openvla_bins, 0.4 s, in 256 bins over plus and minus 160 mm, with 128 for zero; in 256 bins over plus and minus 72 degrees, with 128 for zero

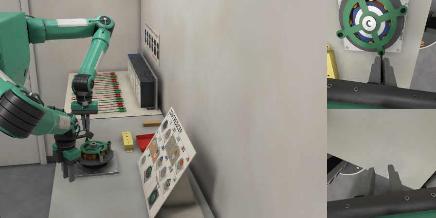R -342 243 1340, -2 93 37, 74 26 -62, 26. L -346 85 1660, -2 93 36, -100 1 -7, 5. Base. Camera 843, 1 -93 -37

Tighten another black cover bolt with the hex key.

128 128 128 128 128 128 60 127 128 129 126 212 160 1 128 128 128
